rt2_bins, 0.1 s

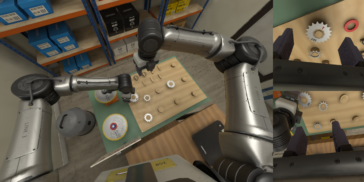R 460 -99 312, 0 0 -100, 24 -97 0, 52. L 424 6 100, -1 -1 -100, 96 -28 0, 92. Base. Camera 215 -11 687, 35 -7 -93, -19 -98 0

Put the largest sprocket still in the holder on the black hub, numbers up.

0 128 128 128 128 128 128 115 127 122 119 128 129 132 5 128 128 128
